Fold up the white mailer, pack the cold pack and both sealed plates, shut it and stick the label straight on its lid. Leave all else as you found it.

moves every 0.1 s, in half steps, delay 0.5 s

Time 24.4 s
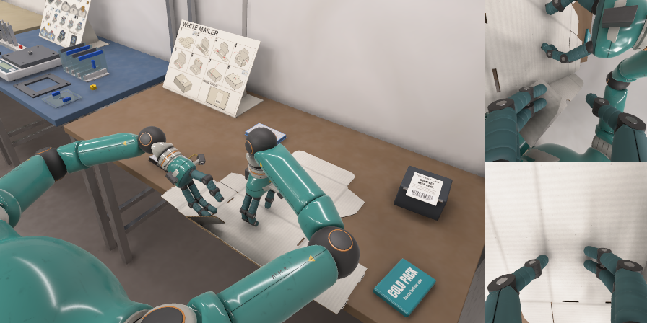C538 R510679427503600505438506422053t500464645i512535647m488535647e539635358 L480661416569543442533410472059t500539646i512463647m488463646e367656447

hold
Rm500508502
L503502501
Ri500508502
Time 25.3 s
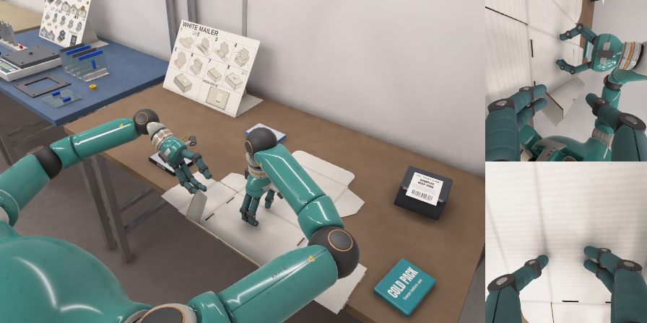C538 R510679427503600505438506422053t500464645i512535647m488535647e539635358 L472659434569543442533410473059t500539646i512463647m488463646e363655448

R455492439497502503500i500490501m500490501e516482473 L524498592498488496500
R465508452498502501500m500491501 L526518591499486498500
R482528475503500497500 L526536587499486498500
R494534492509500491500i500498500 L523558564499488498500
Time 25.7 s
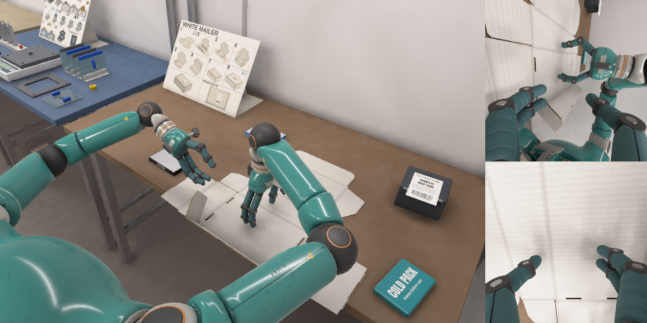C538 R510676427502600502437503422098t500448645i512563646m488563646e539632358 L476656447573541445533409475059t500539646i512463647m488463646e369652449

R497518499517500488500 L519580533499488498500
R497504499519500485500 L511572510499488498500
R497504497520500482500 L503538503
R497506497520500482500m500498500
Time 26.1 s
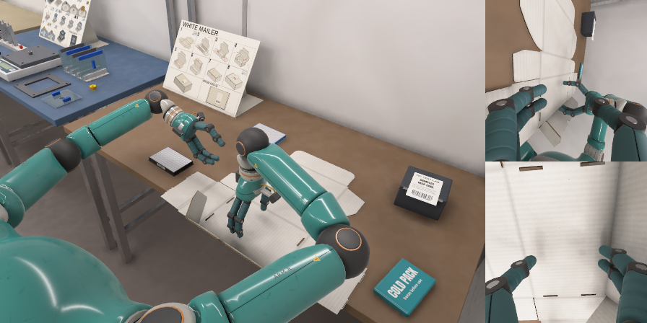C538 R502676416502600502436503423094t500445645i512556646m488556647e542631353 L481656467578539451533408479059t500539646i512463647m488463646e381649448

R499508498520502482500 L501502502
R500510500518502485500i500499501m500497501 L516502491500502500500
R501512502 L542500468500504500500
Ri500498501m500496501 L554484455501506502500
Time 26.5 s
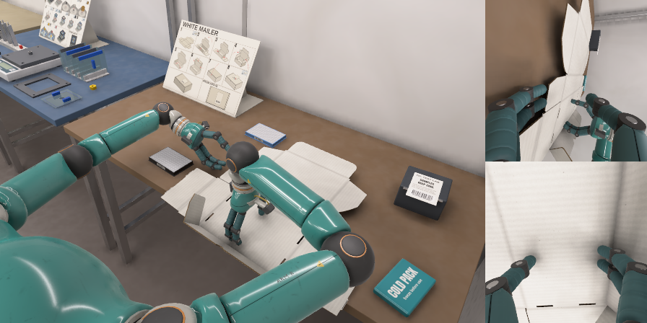C538 R502678415511598514437517424094t500445645i512555646m488556646e543631351 L485670473582537457533407483059t500539646i512463647m488463646e383655447

L540458462501506502500
Rm500496501 L523436468500506500500
L515428469498506501500
Rt500501501 L522434461498506501500
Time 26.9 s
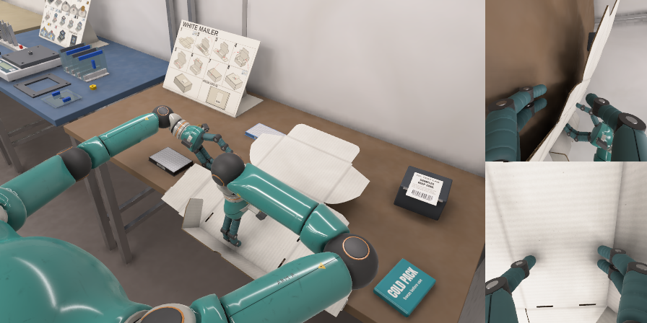C538 R501677414521594526440533427094t500444645i512555646m488556646e544630349 L487670472582537456532407482059t500539646i512463647m488463646e385655446

Ri500499501 L538448452499508498500m500502500
Rm500495502 L553472447499508498500m500503500
L565500450500506500500m500504500
L536508477499502498500
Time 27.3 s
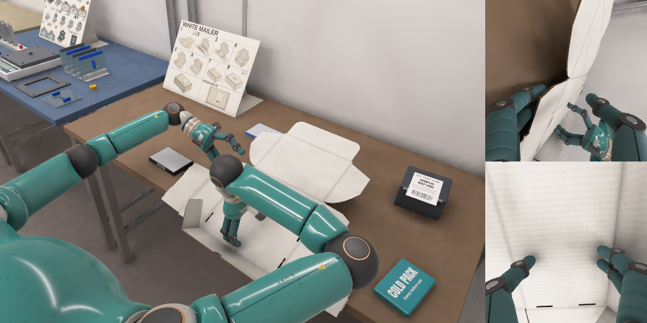C538 R501677414521594525440533427094t500444645i512554646m488555646e544630349 L494660463580538453532407480060t500539646i512463647m488461646e389650446

Ri500499501 L477496522497498497500m500501500
L433492561497494497500
L427502575497494497500
R505518506496500502500m500495501 L426512555498492496500
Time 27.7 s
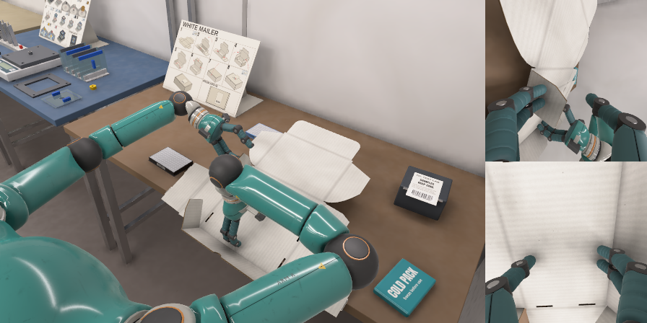C538 R501677414521594526440533427094t500444646i512554646m488555646e544630349 L503651452577538448531407479060t500539646i512462647m488461647e397646444

R509522509486500508500t500502500 L417522511498492496500
R509524511479502516500m500494501 L407526479498492496500
R509526509478502519500 L405526466496492495500e367538497
R506528508478500519500 L404524462496492495500e369528487
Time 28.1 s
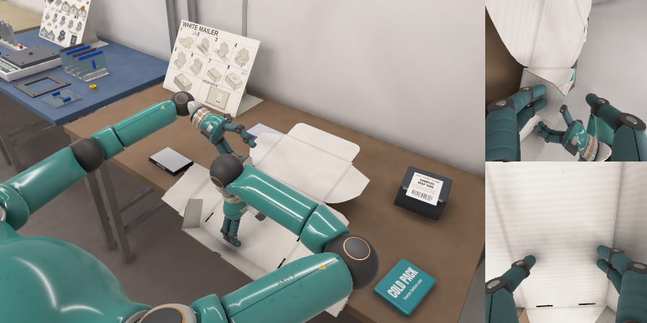C538 R501677414520595525440532427093t500444646i512554647m488555647e544630349 L497650458579536450530407481059t500539646i512463647m488463647e390647447

R506528508476500520500t500502500 L404524462498494496500
R505526506481502515500 L404526462498494496500
R502522504492502506500m500495500 L406530462497494497500
Rm500501499 L410534457497492497500
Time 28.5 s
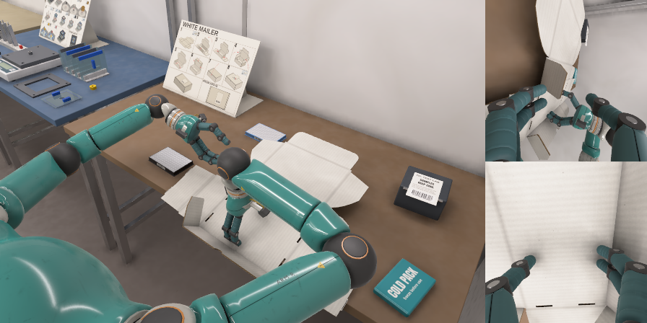C538 R502678415510599513437517424093t500445646i512554647m488555647e543631351 L478654459583533455528405484059t500539646i512463647m488463647e364655448

Ri500501499m500503499 L417540452498490496500
Rm500504499 L426552448498488496500
Rt500500501 L437566448498486496500
Rm500504500 L454582457499484498500
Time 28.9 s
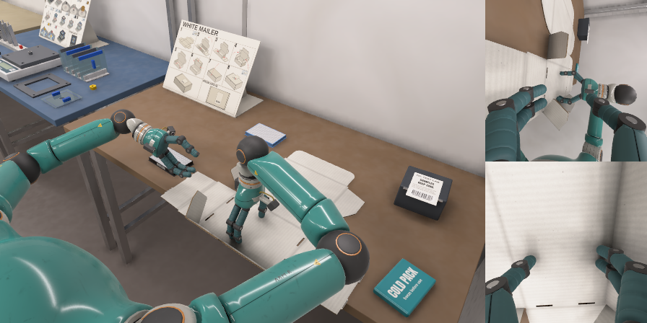C538 R502680416498600499436498423089t500446645i512554647m488551648e541633354 L457660451587529460526404487059t500539646i512463647m488463647e338659441

L476596476498478501500
Rm500501500 L493606490498474501500
L504608498500474500500
Ri500501500 L505588502500480500500
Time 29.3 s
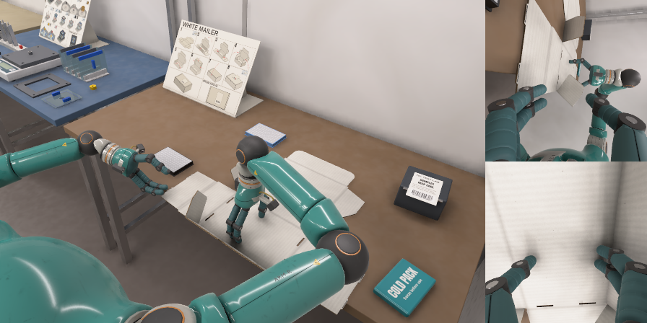C538 R502680416499600500436499423090t500445645i512554646m488552646e542633354 L439669440591527468525404491059t500539646i512463647m488463647e316660427

Rm500501501 L503546503500490500500
hold
Rm500500501
Rt500499501
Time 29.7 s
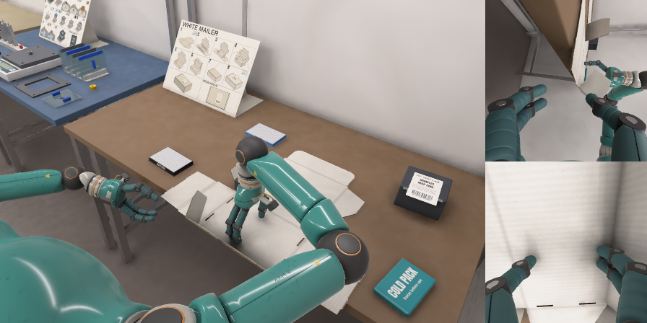C538 R502680416499600500436499423092t500445645i512554646m488554646e542633354 L435690435595526484526403496059t500539646i512463647m488463647e310668417

hold
hold
L502502504
R502522499
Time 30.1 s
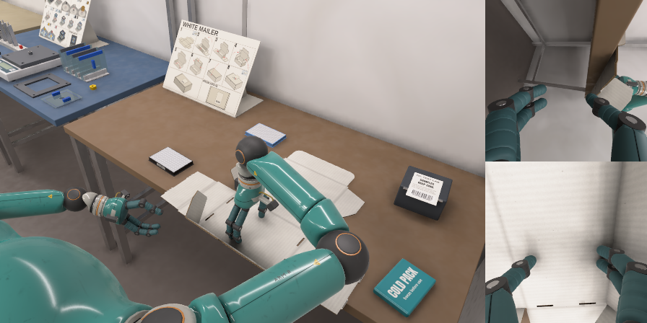C538 R502680416499600500436499423092t500445645i512554646m488555647e542633354 L435698436596526491525403497059t500539646i512463647m488463647e310671415

L503502503
Rm500501500
Rt500499500
L503502503
L525502515
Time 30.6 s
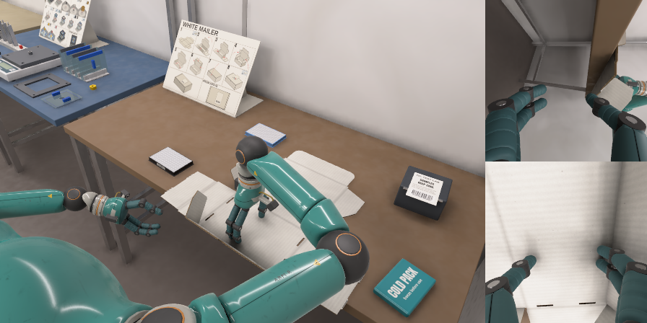C538 R502680416499600500436499423092t500445646i512554646m488554647e542633354 L435698436596526490526403497059t500539646i512463647m488463647e310671416

Rm500501500 L550498528
L552480531
L537460523
L520442511500502500500
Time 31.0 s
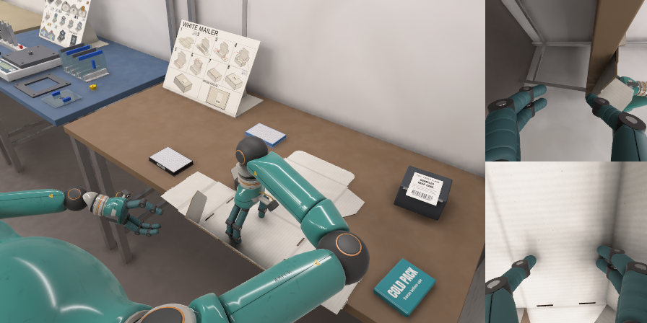C538 R502680416499600500436499423092t500445646i512554646m488554647e542633354 L436698436596526490526403497059t500539646i512463647m488463647e310671416

L514432502500506500500
L518430496498512501500e514456531
L527432492498518501500
Ri500500501 L535438491500520500500t500501500
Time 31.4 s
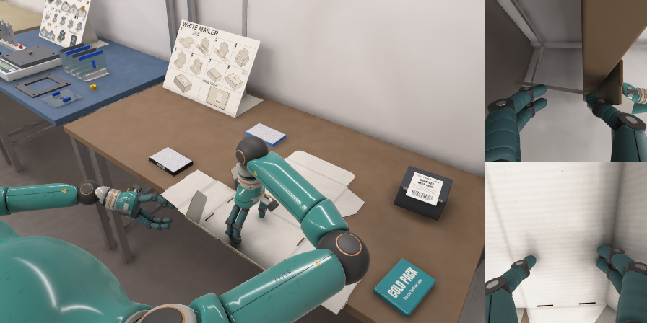C538 R502680416499600500436499423092t500445645i512554646m488554646e542633354 L445694441596526490526403497059t500539646i512463647m488463647e318670424

L544442486500520500500
L553452482498516496500
Rt500499501 L561460479497512488500t500503500
L564470475495506485500
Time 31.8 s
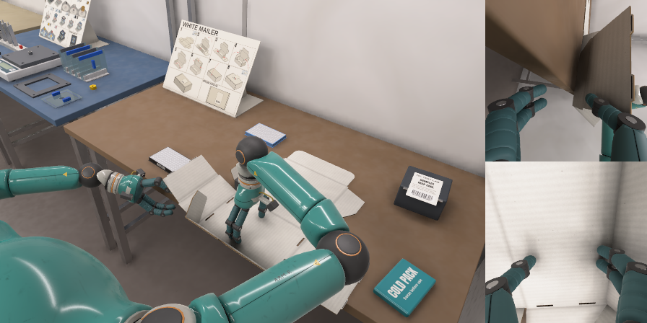C538 R502680416499600500436499423092t500445645i512554646m488554646e542633354 L449679440595526482525403495058t500537646i512463647m488463647e321662431

L568478471495502485500t500503500
Rm500499500 L568488467495500489500
L564496462
L559502460501500502500
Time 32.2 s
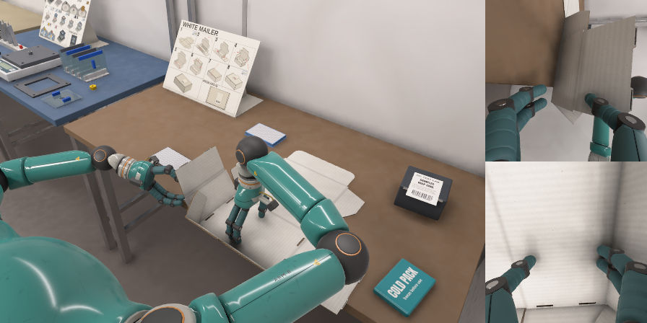C538 R502680416499600500436499423093t500445645i512554647m488555647e542633354 L459668436593522470521402493058t500538645i512463647m488463647e333663437

L551506462503500507500t500499500
L509500491502502510500
L457490526502502510500m500498502
L427488551501502508500m500496502
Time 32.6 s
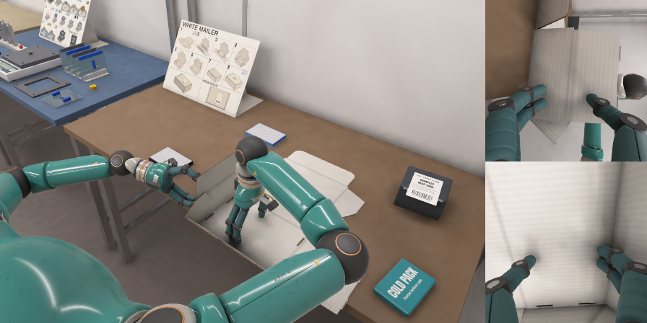C538 R502680416499600500436499423093t500445646i512554647m488554647e542633354 L473664428594514468513401496060t500540645i512463647m488462646e345666441

Ri500500499 L419490559501502508500m500497501
Rt500501500 L421494558501500508500m500499500
L421494558503500507500m500500499
Rt500502500 L424486559504500509500e446466483
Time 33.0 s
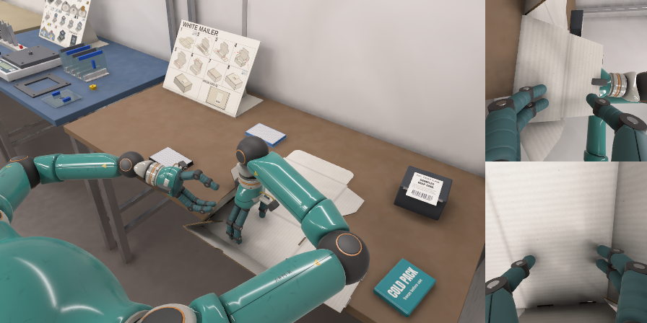C538 R502680416499600500436499423094t500444646i512554647m488554647e542633354 L475663427592520468519402493059t500539645i512463647m488464646e346660443

L428474555504500514500
Ri500500501 L446448540506496517500
L467420524508492523500
Rt500503501 L480406514507492525500
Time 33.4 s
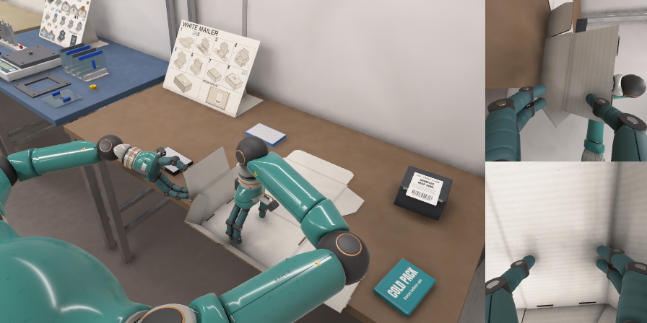C538 R502680416499600500436499423094t500443645i512554646m488554646e542633354 L457662439591526468525404491060t500539645i512463647m488462647e332657439

L485408511506492524500
L493440508505494515500
Rm500499501 L497478503
Rt500504502
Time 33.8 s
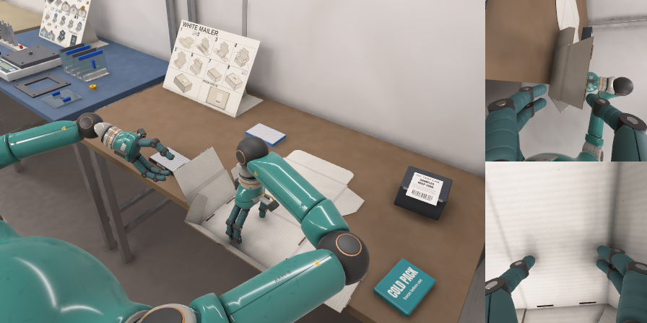C538 R502680416499600500436499423094t500443645i512554646m488555646e542633354 L444651447588539472537408488060t500539645i512463647m488462646e325642437

hold
hold
Rt500504501
L503502503
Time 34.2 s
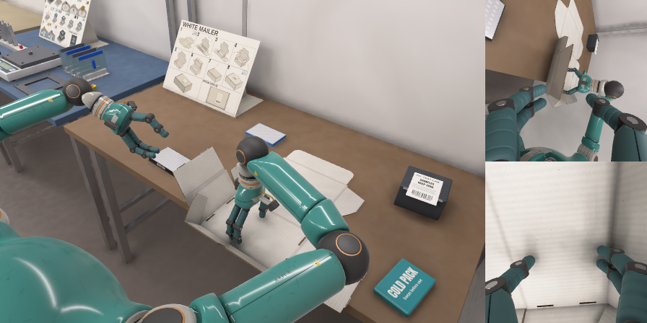C538 R502680416499600500436499423094t500444645i512554646m488555646e542633354 L442638448583550477548414486060t500539645i512463647m488462646e326632438

L503504503
hold
Rm500498500 L503502501
Rt500504500
hold
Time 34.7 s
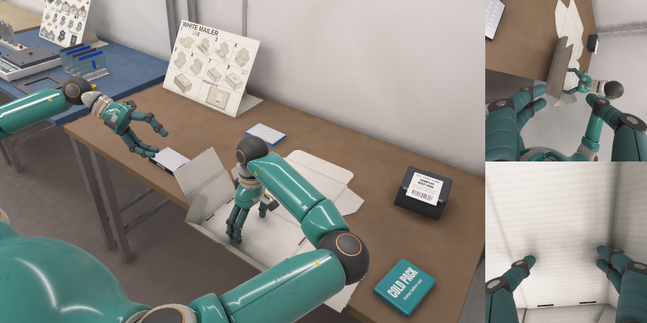C538 R502680416499600500436499423094t500444646i512554647m488555647e542633354 L442638448583550477548413486060t500539645i512463647m488462646e326632438

R504502498495498502500t500505500
R510458493498498501500t500505501
R520420486505496498500
R526412479512486492500t500499500m500501500e511450471
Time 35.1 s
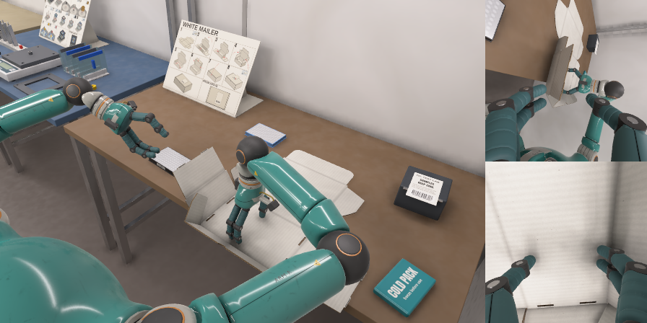C538 R502680416499600500436499423094t500444646i512554647m488555647e542633354 L442638448583550477548413486060t500539645i512463647m488462646e326632438

R530428473515478489500t500497500e516456458
R533438467517474488500
R534446465519470489500t500505500i500493500m500493500 L515500493501496506500t500507500i500492500m500493500
R532454464520470491500t500512500i500489500m500489500 L545494477501486517500t500516500i500484500m500484500
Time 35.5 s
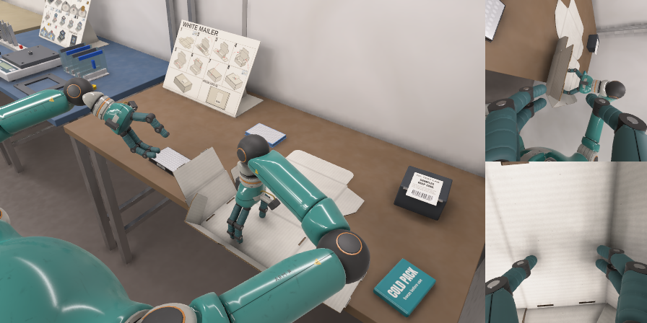C538 R504674415500600500436500423089t500448646i512554647m488553647e543629352 L443638449583550477548413487060t500539645i512463647m488462646e326632438

R527464463521470493500i500489500m500489500 L569492464503478525500i500484500
R524474465522470495500i500489500m500489500 L577490461502476528500
R520478467522470495500i500495500m500495500 L575490462502476528500e598456532
R519482465523470496500t500503500i500495500m500495500 L575492462503476527500e607452524
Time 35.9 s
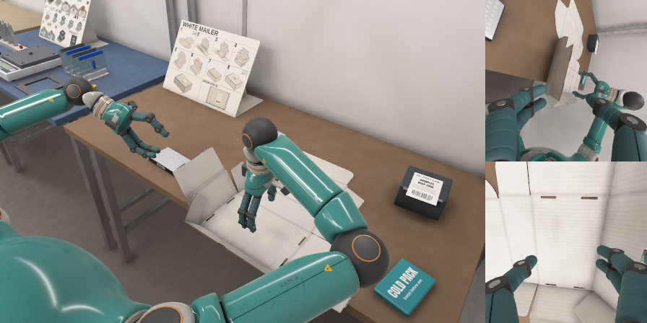C538 R511658409507599513451514414091t500446646i512554647m488554647e547621340 L443638449583550477549414487060t500539645i512462647m488462646e327632439

R518484461524470496500t500496500 L575492462503476527500
R519486459524470496500t500508499i500489499m500489499 L573496462503474527500
R519488459523470496500t500502499i500498499m500498499 L568502465501474526500
R517492459523470498500t500512498i500493499m500493499 L559508471496474524500
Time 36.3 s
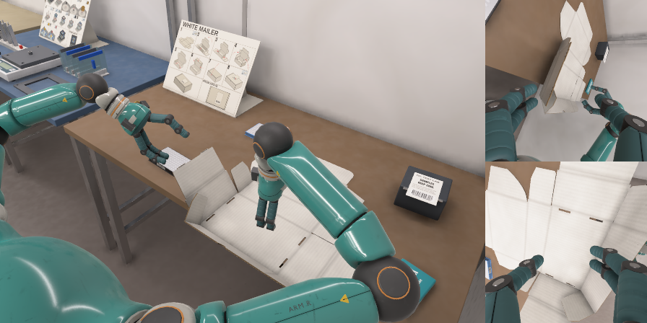C538 R517651402507595530472531409067t500457646i512541647m488541647e551618322 L457637441575565489565424494090t500554645i512446647m488447647e346624446

R515496456522470501500t500499500i500504500m500504500 L551514477493472523500
R516500453523470503500 L547518478494470520500
R520502451525470506500t500496501e431468402 L545522477494470520500
R522506451526470508500 L545524477491472519500
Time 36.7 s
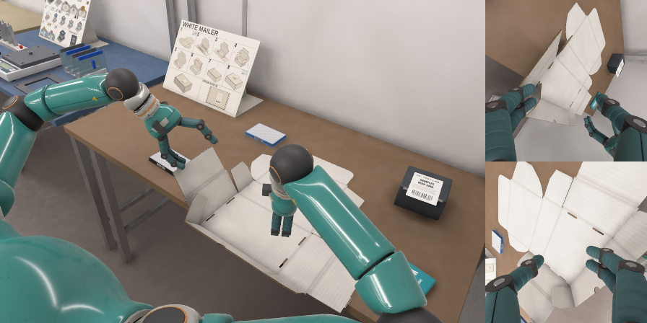C538 R521647394502588548494548412057t500460646i512534647m488534646e548613297 L473636434560580503580440505092t500555645i512446647m488446646e371614448

R521510449526470508500 L546524479491472519500
R518514448523470507500 L544524480491472519500
R517514446525468506500 L541524479492472521500
R517516446525468506500 L539528480492472521500
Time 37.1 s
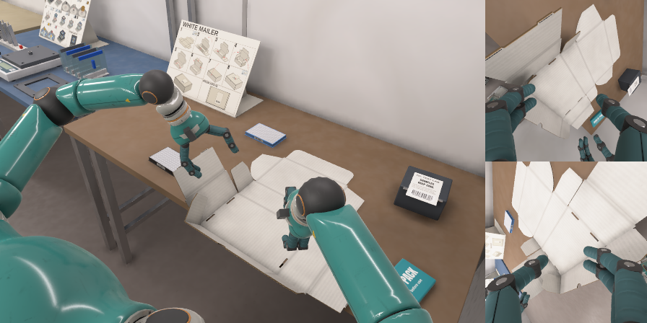C538 R524647385489579561512562422057t500462645i512536646m488536646e534603272 L483640429544589511585454525092t500555645i512446647m488446646e391609444

R516514458520476506500 L538536476489472518500
R506508480510488502500 L539550474485474516500
R500502496 L540564473481476511500
R498500501500498500500 L540580471476476509500
